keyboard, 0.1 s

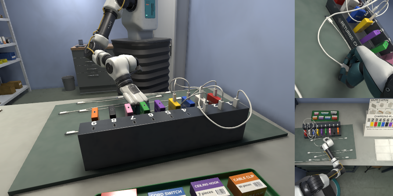R -37 338 605, 0 100 -1, 72 0 -69, 4, tips 18 33 106, 18 59 108, 7 44 66, -9 40 59, -21 40 53. Base. Camera 347, -1 39 92, 100 2 0

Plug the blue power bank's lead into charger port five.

> r2 w1 x4
